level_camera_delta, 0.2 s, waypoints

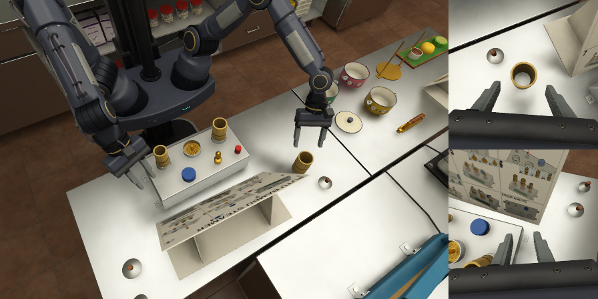R -180 719 318, 39 87 -31, -63 1 -78, 34. L 338 794 501, 1 86 -52, -100 0 -2, 76. Base. Camera 918, 5 86 51, 100 -6 0

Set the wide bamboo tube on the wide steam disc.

R500500500 L500510493 B500500500
